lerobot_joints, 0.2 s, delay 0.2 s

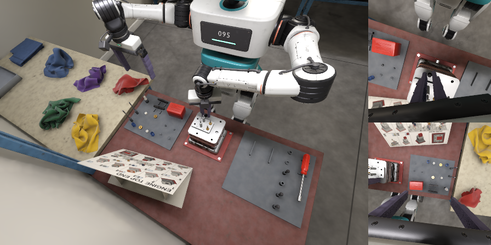R joints 114 59 -81 108 -68 114 -125, 383 -286 358, 0 0 -100, 0 -100 0, 128. L joints 105 16 -104 109 101 -77 116, 366 15 166, 0 0 -100, -45 90 0, 15. Torso joints 380. Base. Camera 724 209 866, -35 -34 -88, -47 87 -15
{"right_j1.pos": 114.0, "right_j2.pos": 59.0, "right_j3.pos": -81.0, "right_j4.pos": 107.9, "right_j5.pos": -67.6, "right_j6.pos": 113.5, "right_j7.pos": -125.4, "right_grip.pos": 100, "left_j1.pos": 105.4, "left_j2.pos": 15.7, "left_j3.pos": -103.9, "left_j4.pos": 108.6, "left_j5.pos": 101.2, "left_j6.pos": -76.5, "left_j7.pos": 116.2, "left_grip.pos": 12, "t1.pos": 379.8, "forward.pos": 0.0, "left.pos": 0.0, "turn_left.pos": 0.0}

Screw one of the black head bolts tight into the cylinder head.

{"right_j1.pos": 114.1, "right_j2.pos": 59.0, "right_j3.pos": -81.0, "right_j4.pos": 107.8, "right_j5.pos": -67.6, "right_j6.pos": 113.5, "right_j7.pos": -125.4, "right_grip.pos": 100, "left_j1.pos": 105.4, "left_j2.pos": 15.7, "left_j3.pos": -104.0, "left_j4.pos": 108.6, "left_j5.pos": 101.2, "left_j6.pos": -76.4, "left_j7.pos": 119.9, "left_grip.pos": 0, "t1.pos": 379.8, "forward.pos": 0.0, "left.pos": 0.0, "turn_left.pos": 0.0}
